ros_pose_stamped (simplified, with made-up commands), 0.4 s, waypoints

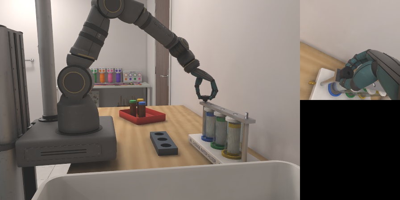R 531 75 188, -1 0 -100, 90 -43 -1, 27, tips 12 20 104, 20 60 105, 5 61 105. Base. Camera 144 -812 328, 18 97 -16, 98 -19 0
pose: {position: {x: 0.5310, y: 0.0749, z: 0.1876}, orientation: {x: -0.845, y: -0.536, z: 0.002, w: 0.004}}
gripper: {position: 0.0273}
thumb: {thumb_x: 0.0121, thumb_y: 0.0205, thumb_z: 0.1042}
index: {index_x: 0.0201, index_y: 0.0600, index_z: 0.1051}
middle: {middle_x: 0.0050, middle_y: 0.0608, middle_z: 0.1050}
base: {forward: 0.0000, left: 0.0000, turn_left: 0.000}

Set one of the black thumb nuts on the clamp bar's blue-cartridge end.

pose: {position: {x: 0.5337, y: 0.0757, z: 0.1866}, orientation: {x: -0.990, y: -0.144, z: 0.003, w: 0.001}}
gripper: {position: 0.0128}
thumb: {thumb_x: 0.0139, thumb_y: 0.0346, thumb_z: 0.1001}
index: {index_x: 0.0190, index_y: 0.0526, index_z: 0.1039}
middle: {middle_x: 0.0045, middle_y: 0.0543, middle_z: 0.1036}
base: {forward: -0.0001, left: 0.0001, turn_left: 0.000}
